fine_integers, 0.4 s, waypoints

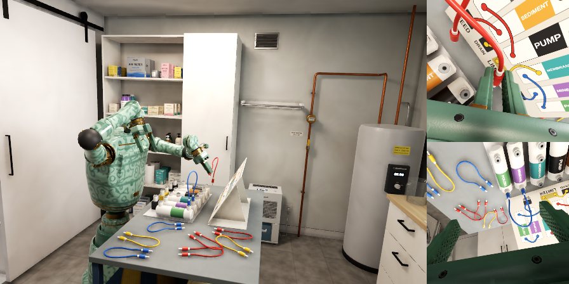R 370 -216 360, 42 -1 -91, 0 100 0, 110. L 614 56 197, 56 11 -82, 68 -63 38, 13. Base. Camera 1085 -1408 642, -29 94 -17, 95 30 4
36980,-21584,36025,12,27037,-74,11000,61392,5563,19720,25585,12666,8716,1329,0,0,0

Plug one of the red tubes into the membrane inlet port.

36974,-21561,36029,13,27036,-67,11000,59929,423,18109,27140,6629,11867,39,1,0,0
